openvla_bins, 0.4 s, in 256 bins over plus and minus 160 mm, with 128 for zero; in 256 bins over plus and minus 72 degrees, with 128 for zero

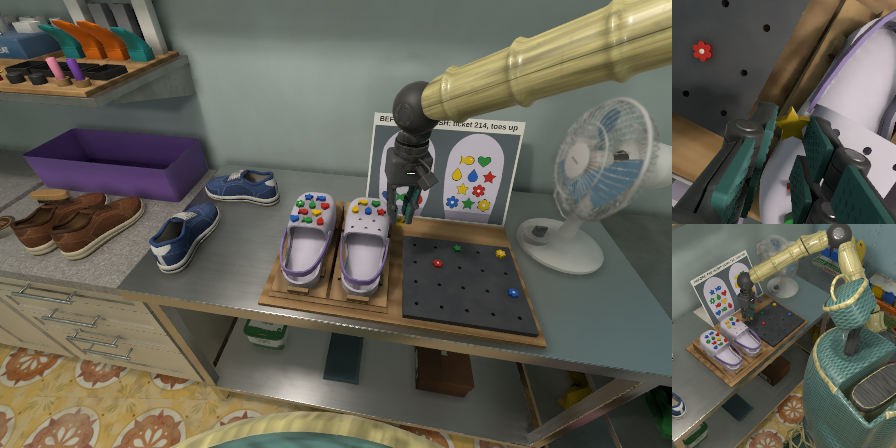R 143 -28 672, 1 74 67, -100 4 -3, 22. Base. Camera 615, 0 -74 -67

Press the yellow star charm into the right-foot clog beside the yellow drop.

72 102 149 128 122 123 36 128 128 128
